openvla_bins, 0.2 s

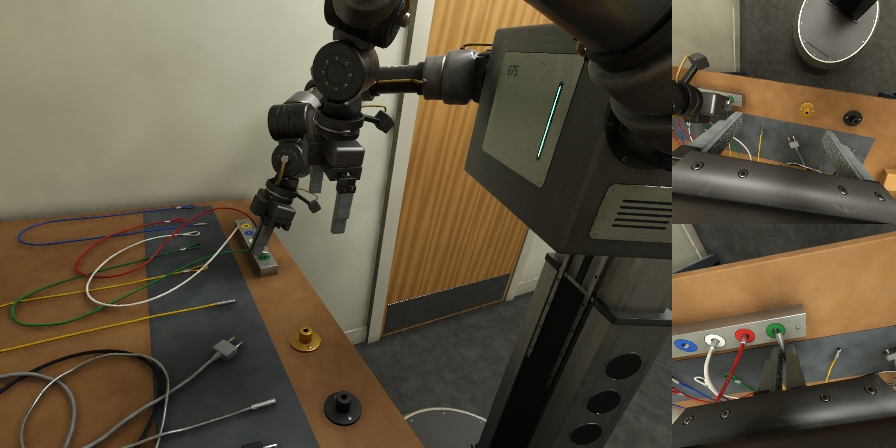R -174 53 819, -41 89 21, 49 41 -77, 7. L -16 -32 603, -14 82 55, 33 57 -76, 110. Base. Camera 1268, 8 -90 -43

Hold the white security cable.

143 123 136 114 118 151 0 105 144 123 137 111 123 229 128 128 128
